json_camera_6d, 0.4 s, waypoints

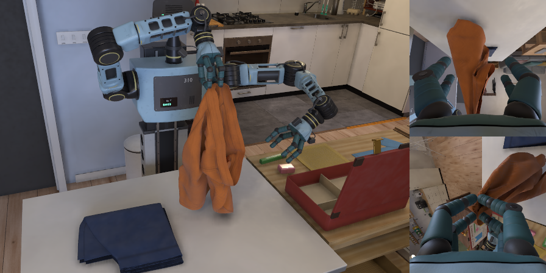R 28 -157 1120, 20 97 -17, -30 22 93, 0, tips 19 -8 128, 19 7 127, -19 8 128, -19 -8 128. L 264 45 1300, -74 67 5, 36 45 -82, 92, tips 19 54 131, 19 -54 131, -19 -54 131, -19 54 131. Base. Camera 1677, 4 -88 -47
{"right": {"position": [0.028, -0.157, 1.120], "rotation": [-0.933, 0.136, -0.332, -0.298, 0.224, 0.928], "gripper": 0.000, "thumb": [0.019, -0.008, 0.128], "index": [0.019, 0.007, 0.127], "middle": [-0.019, 0.008, 0.128], "ring": [-0.019, -0.008, 0.128]}, "left": {"position": [0.264, 0.045, 1.300], "rotation": [0.571, 0.585, 0.576, 0.358, 0.454, -0.816], "gripper": 0.092, "thumb": [0.019, 0.054, 0.131], "index": [0.019, -0.054, 0.131], "middle": [-0.019, -0.054, 0.131], "ring": [-0.019, 0.054, 0.131]}, "base": [0.000, 0.000, 0.000]}

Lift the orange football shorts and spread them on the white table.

{"right": {"position": [0.030, -0.205, 1.106], "rotation": [-0.933, 0.139, -0.332, -0.280, 0.297, 0.913], "gripper": 0.000, "thumb": [0.019, 0.014, 0.115], "index": [0.019, -0.023, 0.106], "middle": [-0.019, -0.023, 0.105], "ring": [-0.019, 0.023, 0.105]}, "left": {"position": [0.264, 0.045, 1.300], "rotation": [0.571, 0.585, 0.576, 0.358, 0.454, -0.816], "gripper": 0.092, "thumb": [0.019, 0.055, 0.131], "index": [0.019, -0.054, 0.131], "middle": [-0.019, -0.054, 0.131], "ring": [-0.019, 0.055, 0.131]}, "base": [0.000, 0.000, 0.000]}
